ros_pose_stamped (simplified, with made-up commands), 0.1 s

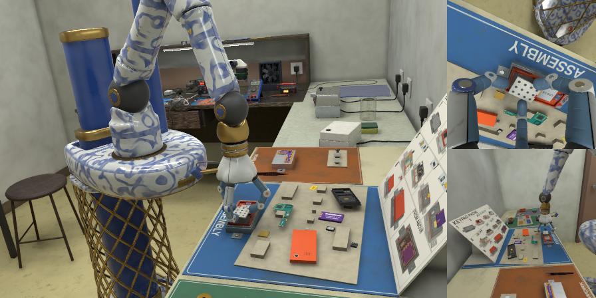R 432 36 34, 3 -4 -100, -41 91 -4, 42, tips 0 -30 133, 24 15 132, -25 15 132. Base. Camera 1035 -498 474, -73 61 -32, 66 74 -10
pose: {position: {x: 0.4320, y: 0.0360, z: 0.0342}, orientation: {x: -0.208, y: 0.978, z: -0.021, w: 0.009}}
gripper: {position: 0.0424}
thumb: {thumb_x: 0.0000, thumb_y: -0.0300, thumb_z: 0.1327}
index: {index_x: 0.0242, index_y: 0.0153, index_z: 0.1317}
middle: {middle_x: -0.0245, middle_y: 0.0153, middle_z: 0.1316}
base: {forward: 0.0000, left: 0.0000, turn_left: 0.000}

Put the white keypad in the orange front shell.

pose: {position: {x: 0.4320, y: 0.0383, z: 0.0349}, orientation: {x: -0.076, y: 0.997, z: -0.026, w: 0.015}}
gripper: {position: 0.0394}
thumb: {thumb_x: 0.0000, thumb_y: -0.0296, thumb_z: 0.1327}
index: {index_x: 0.0223, index_y: 0.0153, index_z: 0.1317}
middle: {middle_x: -0.0220, middle_y: 0.0145, middle_z: 0.1311}
base: {forward: -0.0001, left: 0.0001, turn_left: 0.000}
